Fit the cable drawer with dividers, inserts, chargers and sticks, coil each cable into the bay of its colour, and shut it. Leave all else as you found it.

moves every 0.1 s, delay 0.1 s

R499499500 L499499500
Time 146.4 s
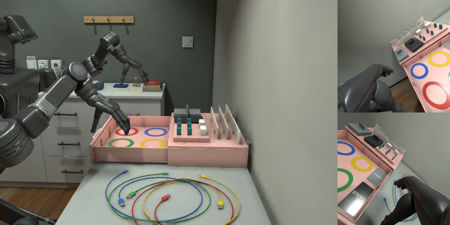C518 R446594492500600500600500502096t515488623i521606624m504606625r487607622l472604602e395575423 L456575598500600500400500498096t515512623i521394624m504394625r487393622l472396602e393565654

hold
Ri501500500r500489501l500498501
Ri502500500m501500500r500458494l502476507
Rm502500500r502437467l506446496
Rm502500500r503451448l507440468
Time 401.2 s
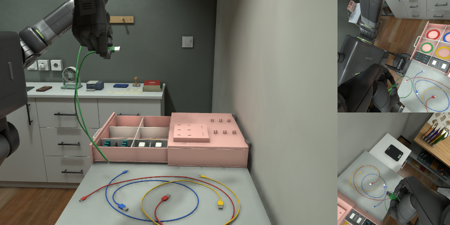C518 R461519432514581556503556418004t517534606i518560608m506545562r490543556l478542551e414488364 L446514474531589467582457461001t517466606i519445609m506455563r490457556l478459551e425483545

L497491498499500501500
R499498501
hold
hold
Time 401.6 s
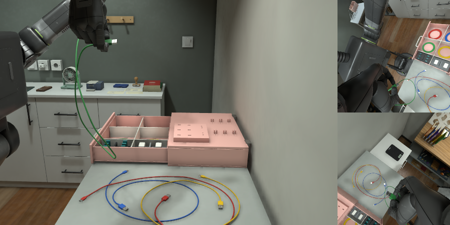C518 R460517433514581557504557418004t517534606i518560608m506545562r490543556l478542551e413486364 L445511473530589466582458462001t517466606i519445609m506455563r490457556l478459551e424481543

hold
hold
hold
R498499501
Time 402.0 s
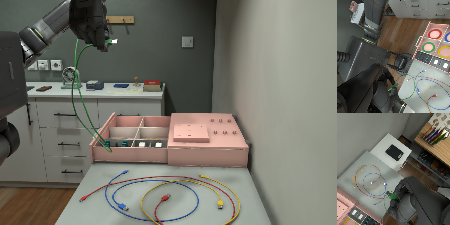C518 R460517433514581557504557418004t517534606i518560608m506545562r490543556l478542551e413486364 L445511473530589466582458462001t517466606i519445609m506455563r490457556l478459551e425481543

hold
hold
hold
hold
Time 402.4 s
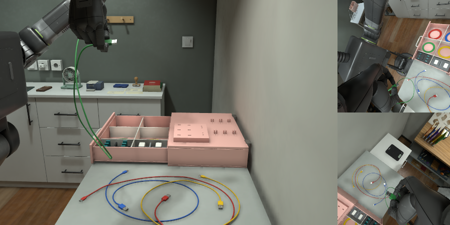C518 R460517433514581557504557418004t517534606i518560608m506545562r490543556l478542551e413486364 L445511473530589466582458462001t517466606i519445609m506455563r490457556l478459551e425481543

hold
hold
hold
hold
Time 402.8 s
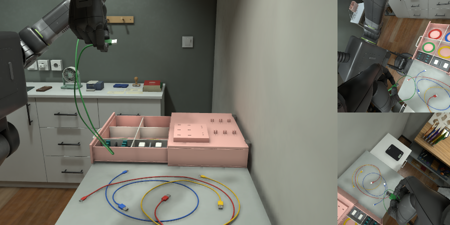C518 R460517433514581557504557418004t517534606i518560608m506545562r490543556l478542551e413486364 L445511473530589466582458462001t517466606i519445609m506455563r490457556l478459551e425481543

hold
hold
hold
hold
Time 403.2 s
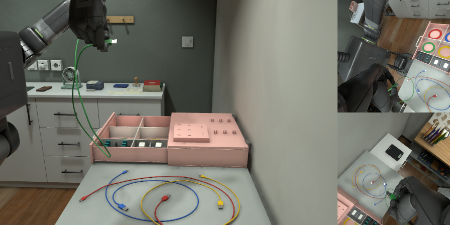C518 R460517433514581557504557418004t517534606i518560608m506545562r490543556l478542551e413486364 L445511473530589466582458462001t517466606i519445609m506455563r490457556l478459551e425481543

hold
hold
hold
hold
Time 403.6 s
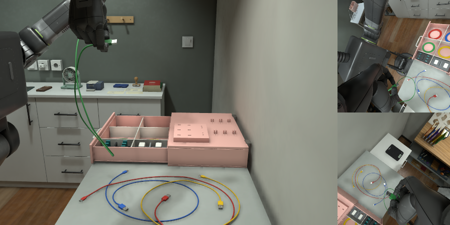C518 R460517433514581557504557418004t517534606i518560608m506545562r490543556l478542551e413486364 L445511473530589466582458462001t517466606i519445609m506455563r490457556l478459551e425481543

hold
hold
hold
hold
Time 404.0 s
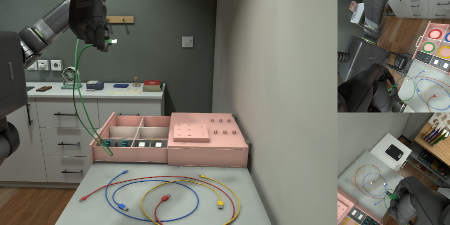C518 R460517433514581557504557418004t517534606i518560608m506545562r490543556l478542551e413486364 L445511473530589466582458462001t517466606i519445609m506455563r490457556l478459551e425481543

hold
hold
B500501500
B500505500
B499513500
